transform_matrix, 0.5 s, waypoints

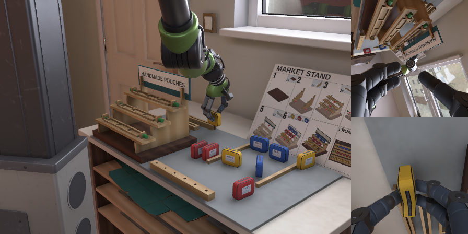R 718 -245 943, 15 15 -98, -73 69 0, 9, tips 0 -14 144, 12 13 146, -12 11 146. L 628 304 1174, 11 -92 -38, 91 -6 41, 25, tips 0 22 146, 12 -20 147, -12 -20 147. Base. Camera -649 -429 1419, 92 22 -33, 23 -97 -3
right matrix: -0.672 -0.726 0.148 0.718 -0.710 0.688 0.151 -0.245 -0.211 -0.004 -0.977 0.943; gripper: 0.009; thumb: 0.000 -0.014 0.144; index: 0.012 0.013 0.146; middle: -0.012 0.011 0.146
left matrix: 0.396 0.912 0.108 0.628 0.390 -0.061 -0.919 0.304 -0.831 0.406 -0.380 1.174; gripper: 0.025; thumb: 0.000 0.022 0.146; index: 0.012 -0.020 0.147; middle: -0.012 -0.020 0.147
base: 0.000 0.000 0.000

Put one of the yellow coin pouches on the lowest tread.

right matrix: -0.665 -0.736 0.124 0.709 -0.724 0.677 0.135 -0.178 -0.183 0.000 -0.983 1.100; gripper: 0.005; thumb: 0.000 -0.012 0.144; index: 0.012 0.011 0.145; middle: -0.012 0.010 0.145
left matrix: 0.396 0.912 0.108 0.628 0.390 -0.060 -0.919 0.305 -0.832 0.406 -0.379 1.174
